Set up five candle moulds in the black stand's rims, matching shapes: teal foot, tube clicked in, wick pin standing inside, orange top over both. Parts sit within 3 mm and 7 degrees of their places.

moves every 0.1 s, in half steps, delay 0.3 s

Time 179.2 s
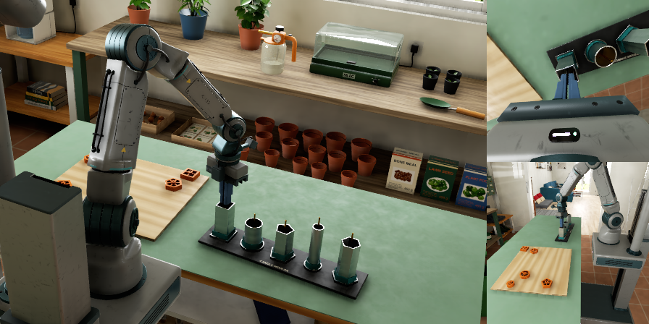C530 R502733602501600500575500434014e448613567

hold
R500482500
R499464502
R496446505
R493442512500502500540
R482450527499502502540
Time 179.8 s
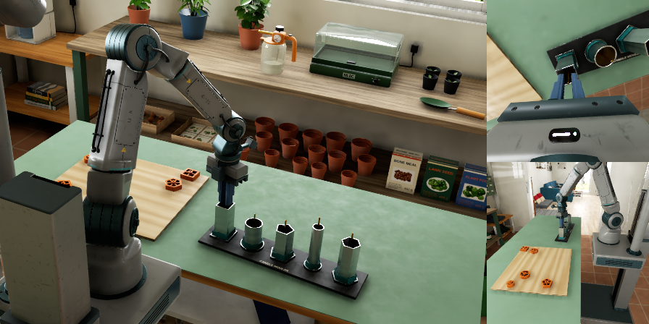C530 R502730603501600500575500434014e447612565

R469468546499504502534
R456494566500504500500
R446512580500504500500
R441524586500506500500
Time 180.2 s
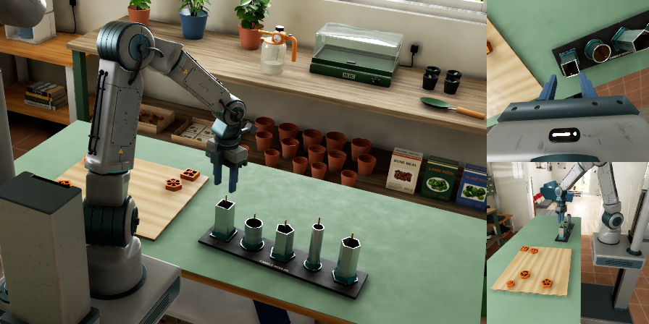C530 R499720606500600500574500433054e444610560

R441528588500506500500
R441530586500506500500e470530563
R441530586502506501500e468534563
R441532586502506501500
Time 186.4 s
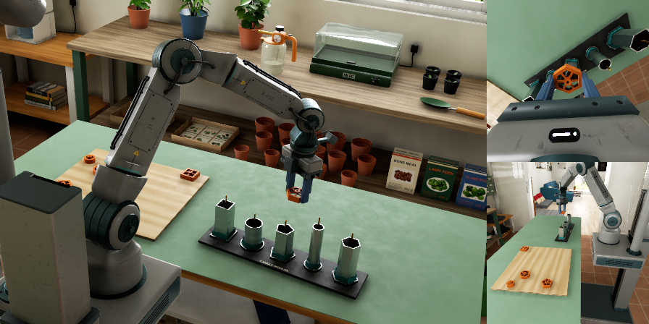C530 R553715586499600500558501418050e475623571

R584494431498502499500
R575512438
R556536452501502498500e554540494
R540552466
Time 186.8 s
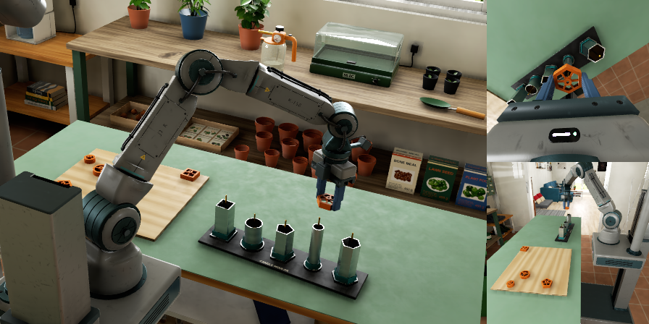C530 R571711572499600500557500418050e489629567

R519552484
R507540494
R501522498
hold
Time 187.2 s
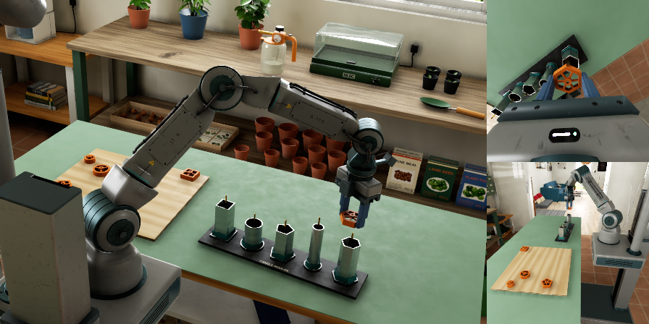C530 R582718563500600500556500417050e498636566

R500502500
hold
hold
R499504502
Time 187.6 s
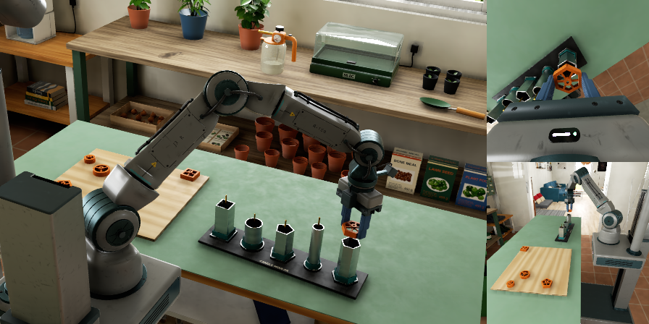C530 R582723562500600500556500417050e498637566

R499508502500502500500
R499512502
R499512502
R500512500
R500510500
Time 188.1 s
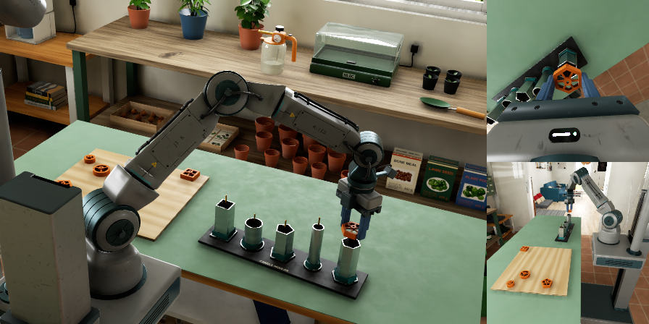C530 R582724563500600500555500417050e499638567

R500510500
R500510500
R500512500
R500512500
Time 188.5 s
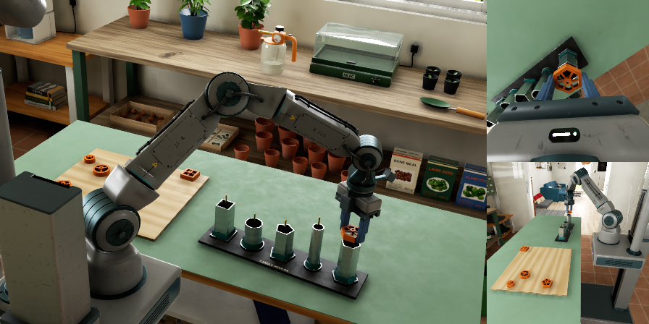C530 R582726563500600500555500417050e499638567

R500510500
R500510500
R500512500
R500512500
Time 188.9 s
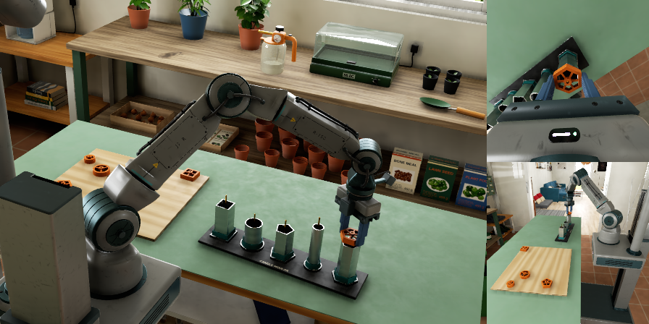C530 R582729563500600500555500417050e500639567

R500512500
R500510500
R500510500
R498514499
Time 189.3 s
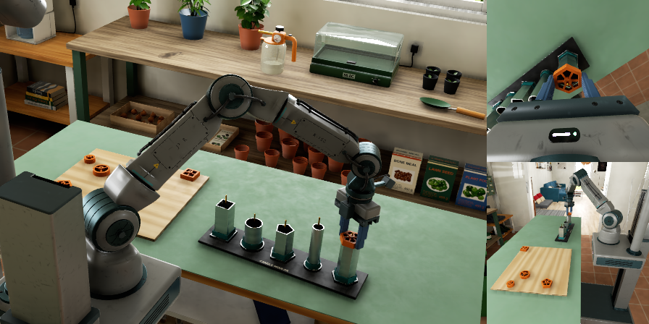C530 R582731563500600500555500417050e501640567

R500514500
R500510500
hold
hold
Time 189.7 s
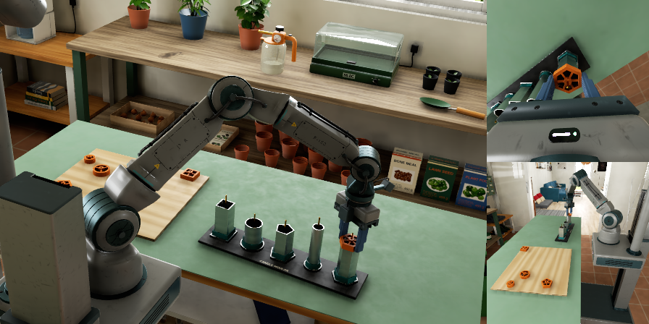C530 R582734563500600500555500417050e501641568

R499502502500500500510
hold
R500500500
hold
hold
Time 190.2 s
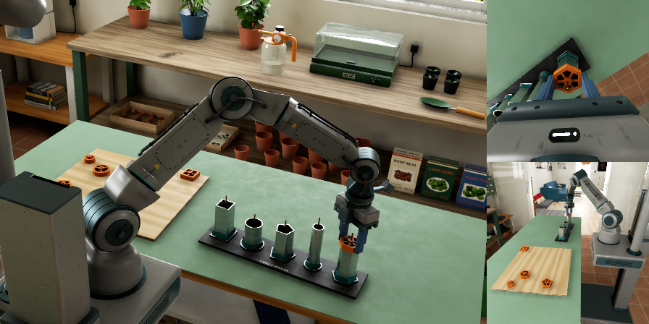C530 R582734563500600500555500417060e501641568

hold
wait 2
R499482502
R497460501
R491436505
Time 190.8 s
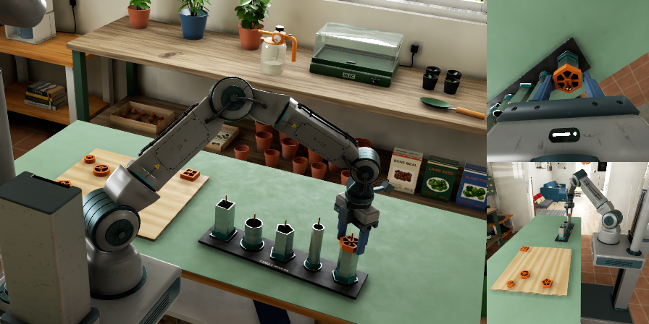C530 R582734563500600500555500417060e501641568

R480426511500498500500
R463428526
R444442538500496500500
R424462553e429454515
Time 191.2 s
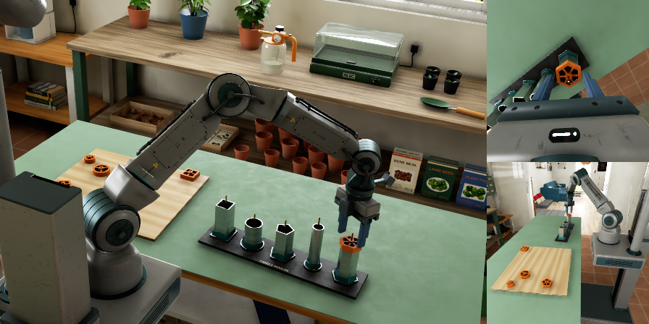C530 R581725563501600500555500417060e497636566

R411480559500496500489e422456516
R405496563500496500500e422460512
R405504565502494501500e426464507
R405510565502494501500
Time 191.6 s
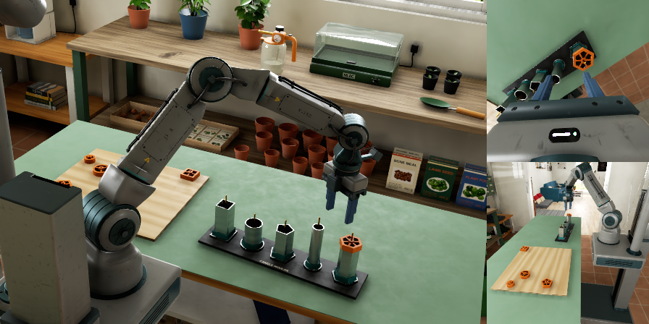C530 R569714572501600501557500418059e483626568

R405512565500494500500
R405514565500496500500
R407514564501496498500
R407514564503496499500
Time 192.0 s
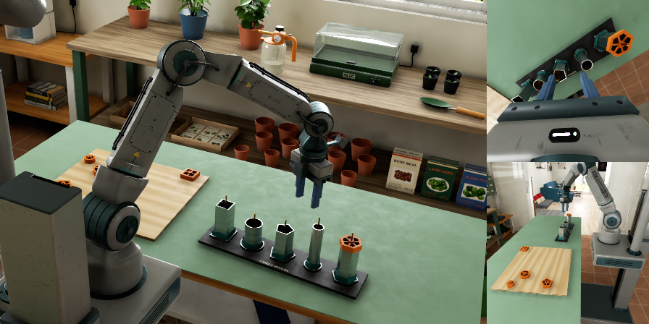C530 R549716585501600502560500420049e468619569

R405514563500494500500
R405514565500494500500
R406514566500494500500
R407514564502496501500
